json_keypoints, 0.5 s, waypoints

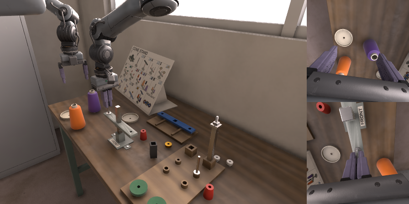R 283 100 144, 0 -2 -100, -100 -4 0, 7. L 244 360 184, 0 0 -100, 99 -13 0, 94. Base. Camera -9 -592 528, 54 70 -46, 80 -61 1
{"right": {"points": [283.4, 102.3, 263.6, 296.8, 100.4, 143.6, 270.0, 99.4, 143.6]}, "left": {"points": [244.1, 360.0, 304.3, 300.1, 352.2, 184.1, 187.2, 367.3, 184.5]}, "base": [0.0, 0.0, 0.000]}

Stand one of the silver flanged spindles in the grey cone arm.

{"right": {"points": [281.8, 118.6, 255.7, 292.7, 106.5, 136.4, 272.7, 105.7, 136.3]}, "left": {"points": [244.0, 360.5, 304.5, 300.0, 352.7, 184.3, 187.1, 367.8, 184.7]}}
